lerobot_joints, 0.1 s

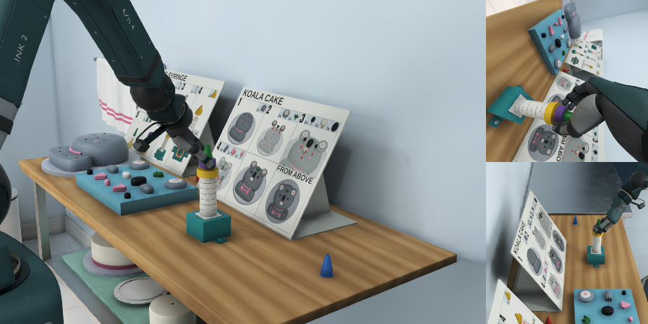R joints -25 21 116 -11 -55, 603 235 967, 59 -26 -76, 41 91 0, 38, tips 15 20 125, 21 74 125, 4 73 125. Torso joints 587. Base. Camera -116 -687 1285, 64 72 -27, 75 -66 1
{"j1.pos": -25.2, "j2.pos": 21.5, "j3.pos": 116.3, "j4.pos": -10.5, "j5.pos": -54.7, "grip.pos": 40, "thumb_x.pos": 14.9, "thumb_y.pos": 20.0, "thumb_z.pos": 124.6, "index_x.pos": 21.2, "index_y.pos": 73.8, "index_z.pos": 125.1, "middle_x.pos": 3.8, "middle_y.pos": 73.0, "middle_z.pos": 125.0, "t1.pos": 587.2, "forward.pos": 0.0, "left.pos": 0.0, "turn_left.pos": 0.0}

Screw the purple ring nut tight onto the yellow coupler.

{"j1.pos": -24.8, "j2.pos": 21.9, "j3.pos": 112.5, "j4.pos": -2.6, "j5.pos": -47.4, "grip.pos": 30, "thumb_x.pos": 14.8, "thumb_y.pos": 25.9, "thumb_z.pos": 124.6, "index_x.pos": 21.2, "index_y.pos": 69.8, "index_z.pos": 125.1, "middle_x.pos": 3.8, "middle_y.pos": 68.9, "middle_z.pos": 125.0, "t1.pos": 587.2, "forward.pos": -0.3, "left.pos": 0.0, "turn_left.pos": 0.0}
